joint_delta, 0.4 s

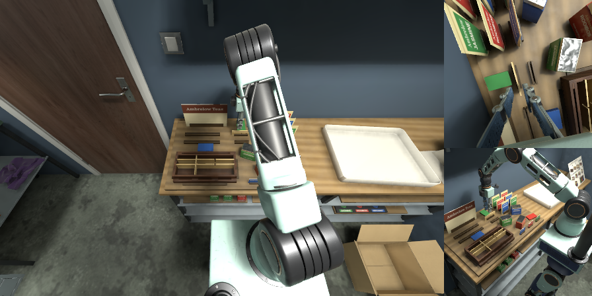R joints -17 56 -20 79 22 49 80, 616 42 917, 0 0 -100, -100 0 0, 27. Torso joints 455. Base. Head 0 55. Camera -8 135 1581, 57 0 -82, 0 -100 0

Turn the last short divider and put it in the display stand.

R485520503493504487518496 B500500500
